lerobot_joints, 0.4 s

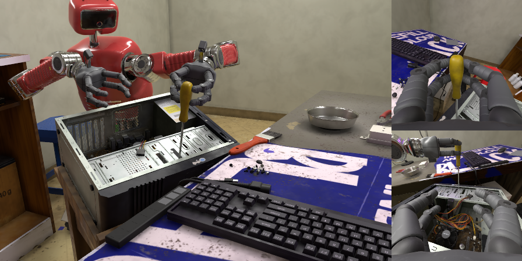R joints 107 -18 -66 67 67 -39 103, 584 411 867, 22 93 -31, 96 -27 -13, 70, tips 18 -43 146, 18 43 147, -18 43 147, -18 -43 147. L joints 51 102 -24 90 -89 16 -70, 671 684 908, 97 14 -21, 18 -97 16, 20, tips 18 17 145, 18 -18 145, -18 -16 146, -18 17 146. Torso joints 101. Camera 1417 1043 1104, -86 -39 -33, -41 91 -2
{"right_j1.pos": 107.3, "right_j2.pos": -17.9, "right_j3.pos": -66.2, "right_j4.pos": 67.1, "right_j5.pos": 67.3, "right_j6.pos": -39.1, "right_j7.pos": 103.1, "right_grip.pos": 56, "right_thumb_x.pos": 18.4, "right_thumb_y.pos": -43.4, "right_thumb_z.pos": 146.4, "right_index_x.pos": 18.4, "right_index_y.pos": 42.8, "right_index_z.pos": 146.7, "right_middle_x.pos": -18.4, "right_middle_y.pos": 42.8, "right_middle_z.pos": 146.7, "right_ring_x.pos": -18.4, "right_ring_y.pos": -42.8, "right_ring_z.pos": 146.7, "left_j1.pos": 51.4, "left_j2.pos": 102.3, "left_j3.pos": -23.7, "left_j4.pos": 89.6, "left_j5.pos": -89.4, "left_j6.pos": 16.5, "left_j7.pos": -69.9, "left_grip.pos": 16, "left_thumb_x.pos": 18.3, "left_thumb_y.pos": 17.3, "left_thumb_z.pos": 145.5, "left_index_x.pos": 18.4, "left_index_y.pos": -18.2, "left_index_z.pos": 145.3, "left_middle_x.pos": -18.4, "left_middle_y.pos": -16.4, "left_middle_z.pos": 145.6, "left_ring_x.pos": -18.4, "left_ring_y.pos": 17.1, "left_ring_z.pos": 145.5, "t1.pos": 100.9}

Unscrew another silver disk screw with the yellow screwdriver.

{"right_j1.pos": 107.6, "right_j2.pos": -18.0, "right_j3.pos": -66.1, "right_j4.pos": 67.0, "right_j5.pos": 67.4, "right_j6.pos": -39.2, "right_j7.pos": 103.1, "right_grip.pos": 56, "right_thumb_x.pos": 18.4, "right_thumb_y.pos": -44.0, "right_thumb_z.pos": 146.9, "right_index_x.pos": 18.4, "right_index_y.pos": 42.9, "right_index_z.pos": 147.0, "right_middle_x.pos": -18.4, "right_middle_y.pos": 42.9, "right_middle_z.pos": 147.0, "right_ring_x.pos": -18.4, "right_ring_y.pos": -42.9, "right_ring_z.pos": 147.0, "left_j1.pos": 50.0, "left_j2.pos": 98.4, "left_j3.pos": -16.5, "left_j4.pos": 96.0, "left_j5.pos": -126.7, "left_j6.pos": 32.4, "left_j7.pos": -36.7, "left_grip.pos": 4, "left_thumb_x.pos": 18.4, "left_thumb_y.pos": -9.0, "left_thumb_z.pos": 132.1, "left_index_x.pos": 19.4, "left_index_y.pos": 18.9, "left_index_z.pos": 124.3, "left_middle_x.pos": -17.4, "left_middle_y.pos": 21.4, "left_middle_z.pos": 123.6, "left_ring_x.pos": -17.4, "left_ring_y.pos": -20.1, "left_ring_z.pos": 124.5, "t1.pos": 99.3}
